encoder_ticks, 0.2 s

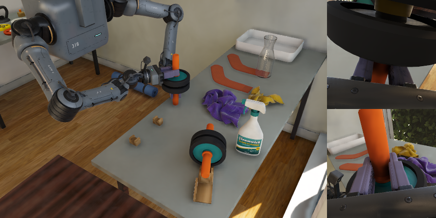R joints 64 20 -110 112 41 -29 -130, 443 172 185, 59 81 1, 81 -59 0, 27. L joints 58 62 -124 108 51 14 -121, 449 168 61, 64 -77 0, -77 -64 0, 27. Torso joints 587. Base. Camera 1099 -795 826, -49 64 -59, 81 59 -3
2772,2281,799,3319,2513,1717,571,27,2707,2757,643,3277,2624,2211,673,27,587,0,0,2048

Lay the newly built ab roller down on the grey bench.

2751,2307,800,3323,2555,1761,586,0,2743,2791,672,3320,2503,2182,630,1,586,0,0,2048
